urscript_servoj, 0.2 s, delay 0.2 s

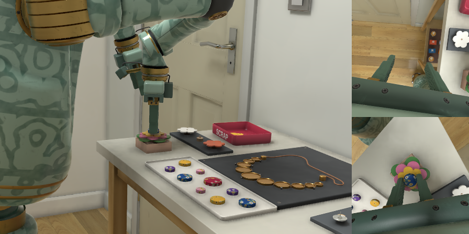R joints 109 -5 -114 94 -104 77 -80, 397 75 57, 0 -1 -100, 44 90 0, 27. L joints 112 70 -112 130 -136 85 32, 453 302 115, 32 3 -95, -12 -99 -7, 65. Torso joints 273. Base. Camera -142 -1110 386, 44 87 -23, 90 -44 4
servoj([1.8963, -0.0909, -1.9952, 1.6321, -1.8188, 1.3398, -1.3985]) # right
rq_move(193) # right
servoj([1.9555, 1.2133, -1.9506, 2.2628, -2.3809, 1.4903, 0.5528]) # left
rq_move(105) # left
set_torso([0.273])
set_base([0.000, 0.000, 0.0000])

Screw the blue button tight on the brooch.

servoj([1.8490, -0.0675, -1.9486, 1.6368, -1.8911, 1.3976, -0.5504]) # right
rq_move(207) # right
set_base([0.000, 0.000, -0.0001])
